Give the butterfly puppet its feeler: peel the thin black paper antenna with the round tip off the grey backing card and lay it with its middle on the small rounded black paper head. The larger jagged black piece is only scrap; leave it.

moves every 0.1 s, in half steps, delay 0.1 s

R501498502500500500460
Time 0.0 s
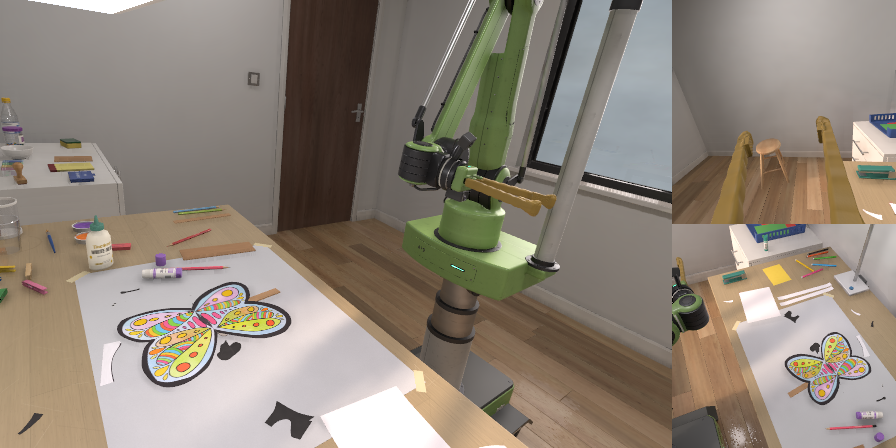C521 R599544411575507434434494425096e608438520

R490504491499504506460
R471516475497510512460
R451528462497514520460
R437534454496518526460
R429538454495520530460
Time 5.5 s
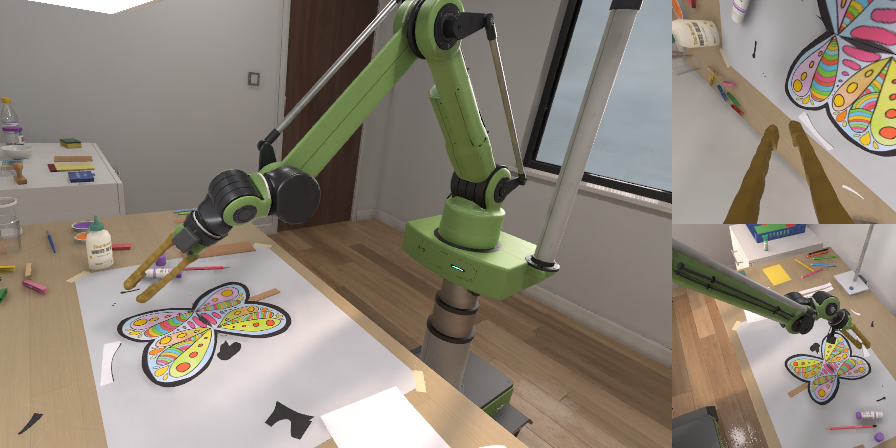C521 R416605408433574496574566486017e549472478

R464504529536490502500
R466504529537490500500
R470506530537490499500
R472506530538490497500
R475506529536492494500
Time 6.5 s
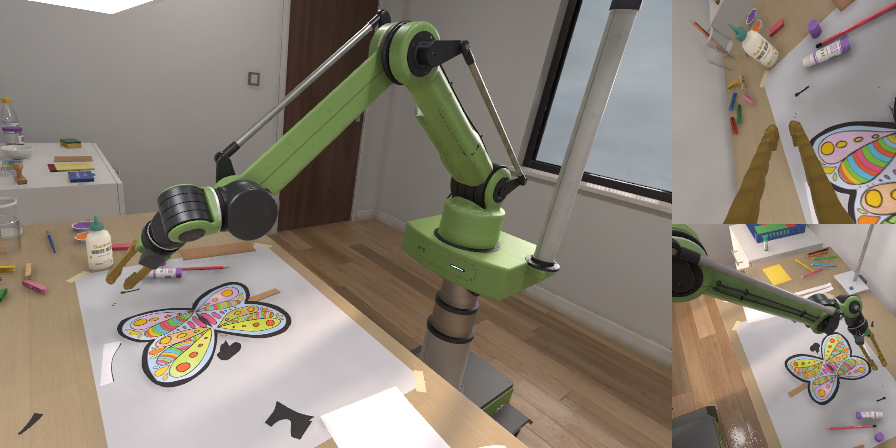C521 R402610424439572534578546542017e538486471

R492512527531494481500
R496512526529494480500
R501514523530496478500
R504514519528496478500
R505514515523496479500
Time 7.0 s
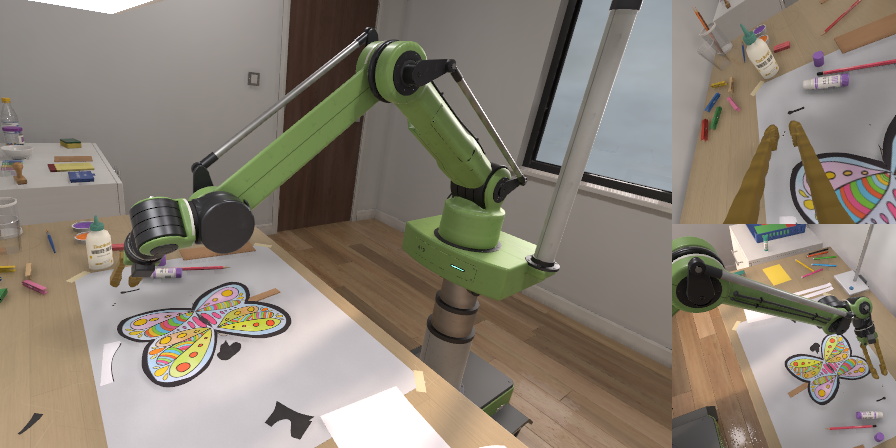C521 R400614430451571551582516555017e532496468

R505512512517498479500
R506510510512498482500
R504504507509498490500
hold
hold
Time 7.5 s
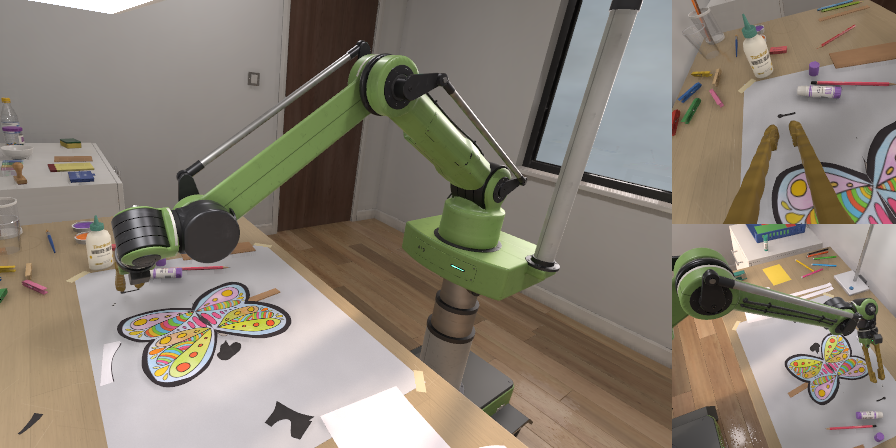C521 R401617432459571558582500558017e529501466

hold
hold
hold
hold
R502496500
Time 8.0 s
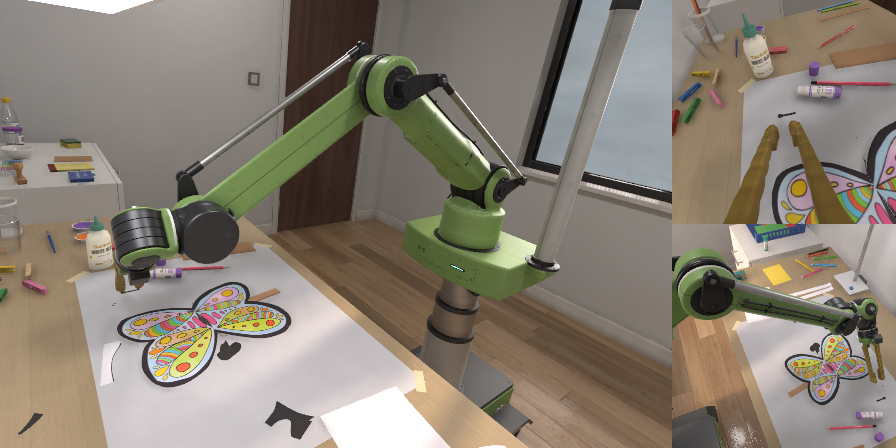C521 R401617432459571558582500558017e529501466

hold
hold
hold
R490500518
R479504536
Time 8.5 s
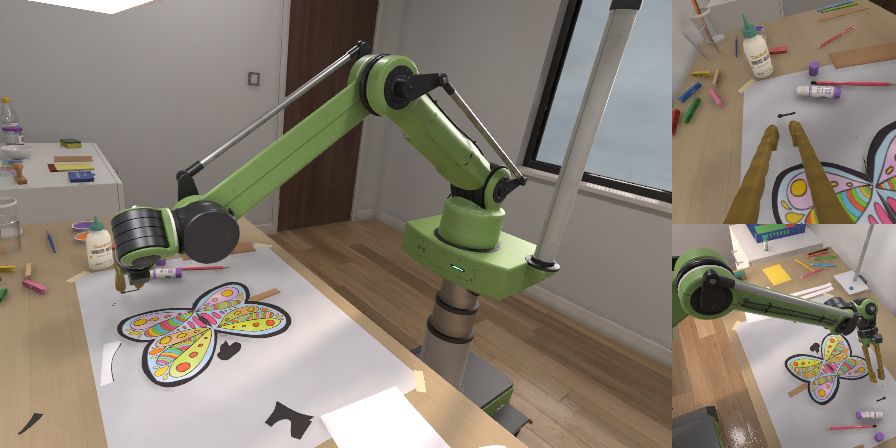C521 R401617433459570558582500558017e529501467

R472510549
R472516549
R476520542
R482522531
R492520517
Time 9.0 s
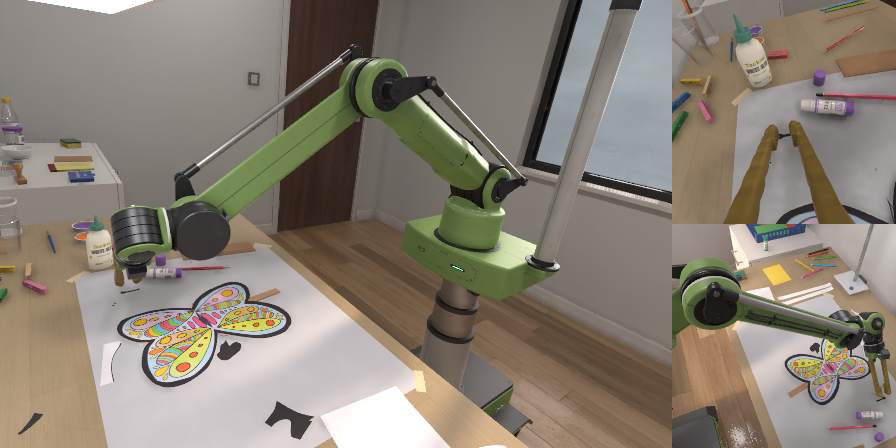C521 R394622444459571558582500558017e524503471

R496518509
R499510504
hold
hold
hold
